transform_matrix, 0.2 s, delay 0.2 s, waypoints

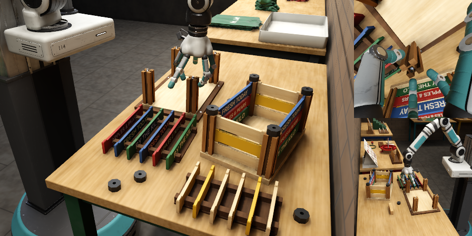R 545 154 143, -4 -1 -100, 99 14 -4, 59, tips 0 -37 147, 112 -36 129, 22 30 147, -22 30 146, -113 -37 129. Base. Camera 979 -702 558, -43 74 -51, 86 51 0
matrix: -0.145 0.989 -0.041 0.545 0.989 0.145 -0.005 0.154 0.001 -0.042 -0.999 0.143; gripper: 0.059; thumb: 0.000 -0.037 0.147; index: 0.112 -0.036 0.129; middle: 0.022 0.030 0.147; ring: -0.022 0.030 0.146; little: -0.113 -0.037 0.129
base: 0.000 0.000 0.000

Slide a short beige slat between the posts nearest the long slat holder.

matrix: -0.145 0.989 -0.042 0.565 0.989 0.145 -0.005 0.119 0.001 -0.042 -0.999 0.183; gripper: 0.038; thumb: 0.000 -0.026 0.147; middle: 0.014 0.020 0.147; ring: -0.015 0.020 0.146; little: -0.112 -0.037 0.129
